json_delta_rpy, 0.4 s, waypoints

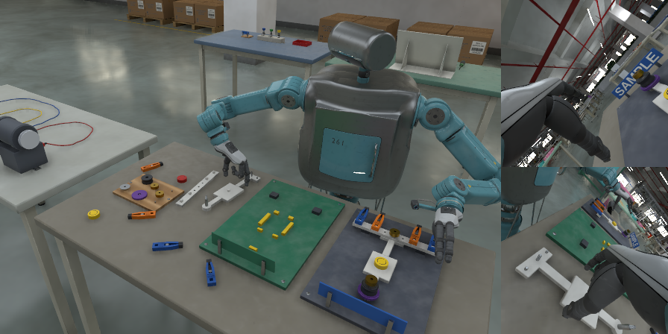R 352 -349 48, 0 -1 -100, 28 96 -1, 54, tips 15 0 125, 15 94 125, 6 43 74. L 571 290 107, 70 8 -71, -71 12 -69, 96, tips 15 12 123, 21 -106 124, 4 -106 125. Base. Camera 1366 96 748, -80 -31 -51, -37 93 2

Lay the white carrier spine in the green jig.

{"right": {"position": {"x": 1.1, "y": -1.4, "z": -37.0}, "rotation": {"roll": 0.4, "pitch": 0.0, "yaw": 0.3}, "grip": 0.57, "thumb": {"thumb_x": -0.1, "thumb_y": 0.0, "thumb_z": 0.0}, "index": {"index_x": 0.0, "index_y": 0.4, "index_z": 0.2}, "middle": {"middle_x": 0.0, "middle_y": 0.0, "middle_z": -0.1}}, "left": {"position": {"x": 0.0, "y": -0.4, "z": -0.1}, "rotation": {"roll": -0.1, "pitch": 0.1, "yaw": 0.0}, "index": {"index_x": 0.0, "index_y": 0.1, "index_z": 0.0}, "middle": {"middle_x": 0.0, "middle_y": 0.1, "middle_z": 0.0}}}
